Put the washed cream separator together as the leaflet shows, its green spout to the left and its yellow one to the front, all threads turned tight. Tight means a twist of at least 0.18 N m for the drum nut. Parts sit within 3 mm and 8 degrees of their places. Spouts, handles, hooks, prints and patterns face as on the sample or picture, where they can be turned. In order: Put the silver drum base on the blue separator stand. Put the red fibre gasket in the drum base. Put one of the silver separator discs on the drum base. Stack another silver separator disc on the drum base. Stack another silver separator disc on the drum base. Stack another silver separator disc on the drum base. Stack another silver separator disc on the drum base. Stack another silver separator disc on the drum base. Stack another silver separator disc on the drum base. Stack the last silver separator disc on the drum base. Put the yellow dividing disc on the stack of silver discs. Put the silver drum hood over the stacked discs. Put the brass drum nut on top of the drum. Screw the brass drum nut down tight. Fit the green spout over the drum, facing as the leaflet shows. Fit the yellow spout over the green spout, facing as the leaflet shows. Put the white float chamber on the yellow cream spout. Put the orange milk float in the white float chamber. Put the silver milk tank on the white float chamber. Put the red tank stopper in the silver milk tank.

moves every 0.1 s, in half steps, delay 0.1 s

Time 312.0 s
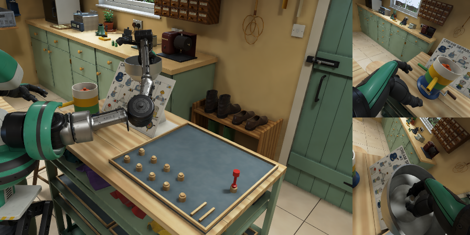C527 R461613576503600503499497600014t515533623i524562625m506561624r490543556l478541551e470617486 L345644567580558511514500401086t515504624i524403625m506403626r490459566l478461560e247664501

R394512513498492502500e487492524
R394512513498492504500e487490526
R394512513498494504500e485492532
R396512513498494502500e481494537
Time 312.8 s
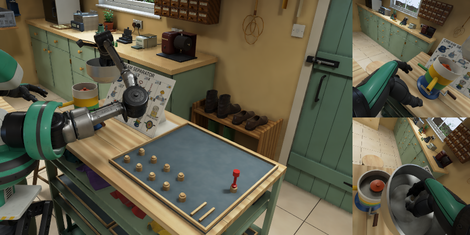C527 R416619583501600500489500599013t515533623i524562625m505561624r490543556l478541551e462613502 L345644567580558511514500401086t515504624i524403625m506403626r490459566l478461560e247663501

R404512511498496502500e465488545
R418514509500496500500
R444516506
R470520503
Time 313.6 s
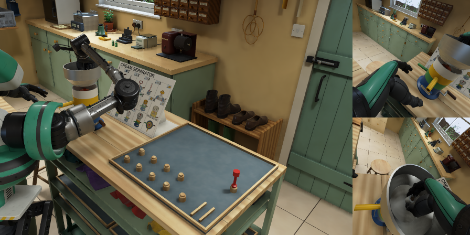C527 R393624586500600499486501599013t515533623i524562625m505561624r490543556l478541551e454612510 L345644567580558511514500401086t515504624i524403625m506403626r490459566l478461560e247664502

hold
hold
hold
R502510496502500504500
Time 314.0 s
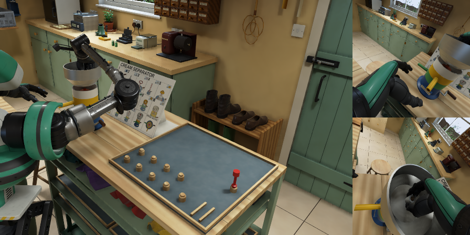C527 R393624586500600499486501599013t515533623i524562625m505561624r490543556l478541551e455612510 L345644567580558511514500401086t515504624i524403625m506403626r490459566l478461560e247664502

R504520492504500506500
R504520492
R502514496
R500514498
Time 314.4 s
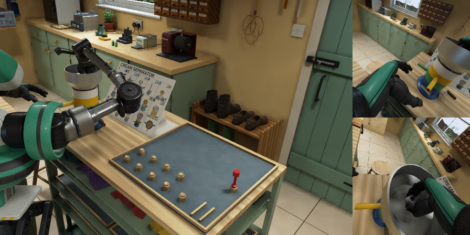C527 R394628585497600501486498599013t515533623i524562625m505561624r490543556l478541551e457615508 L345644567580558511514500401086t515504624i524403625m506403626r490459566l478461560e247664502

R500512500
hold
hold
hold
R498498498
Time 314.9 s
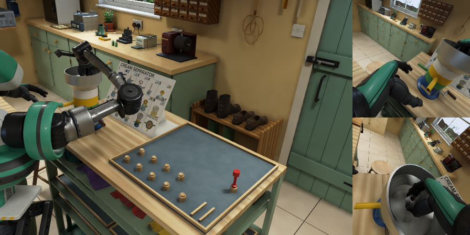C527 R394630585497600501486498599013t515533623i524562625m505561624r490543556l478541551e458615508 L345644567580558511514500401086t515504624i524403625m506403626r490459566l478461560e247664502

R496500498t501512496i499493498m500494497
Rt500504499i500498499m500498499
Rt500499500i500501500m500501500
Rt500499500i500501500m500501500
R500500500t500498500i500502500m500502500
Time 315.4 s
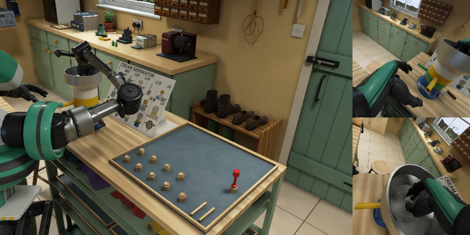C527 R394630585497600501486498599016t515532624i524563625m505562624r490543556l478541551e458615508 L345644567580558511514500401086t515504624i524403625m506403626r490459566l478461560e247664502

Rt500498500i500502500m500502500
Rt500494500i500505500m500505500r500499501l500499501
Rt500493500m500505500r500497503l501498503
Rt501492501m501505501r500498506l500498505
Rt501494501r500499504
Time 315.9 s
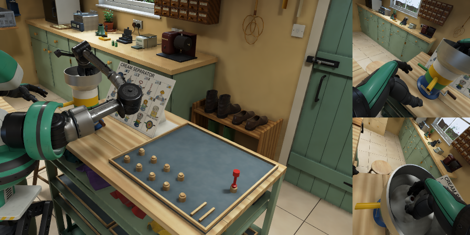C527 R394630585497600501486498599029t515525624i524569625m506568624r490540559l479539554e457615508 L345644567580558511514500401086t515504624i524403625m506403626r490459566l478461560e247664502

Rt501495501i500501500r500500503
Rr500500502l501500502
Rr500500502
Rr500500502l501500502
Rr500500502l500500502
R500496500t499499500r500500502
R500474500r500500502l500500501
